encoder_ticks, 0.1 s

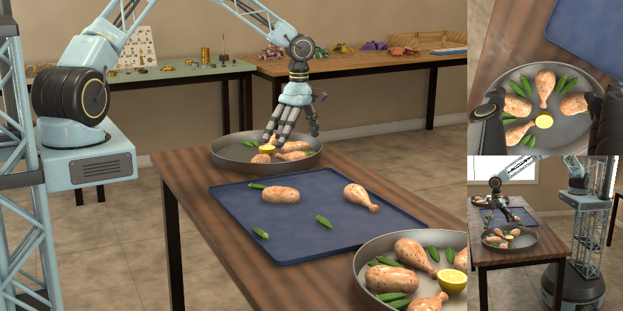R joints -43 51 -43 93 41 54 142, 754 170 96, -2 -1 -100, -93 -37 2, 152, tips 0 -90 177, 30 118 163, 0 89 179, -30 117 163. Torso joints 534. Base. Camera -92 -1344 604, 36 88 -31, 92 -39 -3
1563,2628,1554,3109,2514,2667,3667,152,0,-90,177,30,118,163,0,89,179,-30,117,163,534,0,0,2048

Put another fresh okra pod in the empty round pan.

1563,2628,1554,3110,2514,2666,3667,152,0,-91,175,30,124,157,0,90,178,-30,124,157,534,0,0,2048
